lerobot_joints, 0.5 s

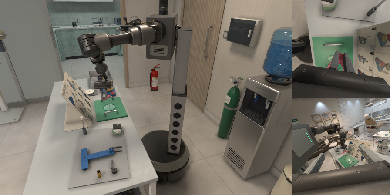R joints 34 60 -10 116 -54 47 -111, 434 -243 514, -2 100 -7, 100 2 -2, 110. L joints 86 42 -121 116 -74 -16 91, 394 356 148, -7 22 -97, 96 29 0, 15. Torso joints 892. Base. Camera -125 1345 749, 19 -85 -48, -98 -22 0
{"right_j1.pos": 33.6, "right_j2.pos": 59.8, "right_j3.pos": -10.2, "right_j4.pos": 115.6, "right_j5.pos": -53.9, "right_j6.pos": 47.3, "right_j7.pos": -110.7, "right_grip.pos": 100, "left_j1.pos": 86.3, "left_j2.pos": 41.6, "left_j3.pos": -121.0, "left_j4.pos": 115.6, "left_j5.pos": -73.9, "left_j6.pos": -16.5, "left_j7.pos": 91.1, "left_grip.pos": 14, "t1.pos": 892.2, "forward.pos": 0.0, "left.pos": 0.0, "turn_left.pos": 0.0}

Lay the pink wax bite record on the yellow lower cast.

{"right_j1.pos": 33.3, "right_j2.pos": 59.8, "right_j3.pos": -10.2, "right_j4.pos": 115.6, "right_j5.pos": -53.9, "right_j6.pos": 47.3, "right_j7.pos": -110.9, "right_grip.pos": 100, "left_j1.pos": 87.5, "left_j2.pos": 22.1, "left_j3.pos": -119.9, "left_j4.pos": 105.6, "left_j5.pos": -72.0, "left_j6.pos": -4.1, "left_j7.pos": 118.9, "left_grip.pos": 0, "t1.pos": 893.5, "forward.pos": 0.0, "left.pos": 0.0, "turn_left.pos": 0.0}
